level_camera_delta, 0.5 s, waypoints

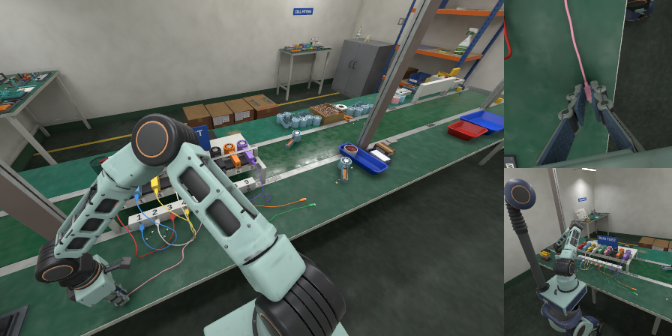R -410 692 165, 0 100 -1, 67 -1 -74, 11. Base. Camera 717, 0 67 74, 100 0 0

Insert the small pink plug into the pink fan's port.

R634441566500564501489 B500500500
